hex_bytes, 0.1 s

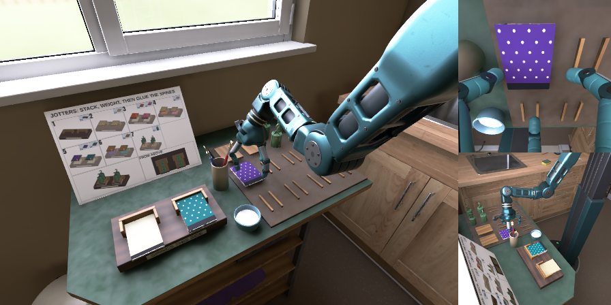R 72 482 589, 8 99 -14, 100 -8 -4, 94, tips 0 -55 153, 48 28 152, -48 28 152. Base. Camera 551, -1 59 81, 100 2 0

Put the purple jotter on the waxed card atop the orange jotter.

7FD7D086981E7EC7DF5C4800800800800800800800800800800800800
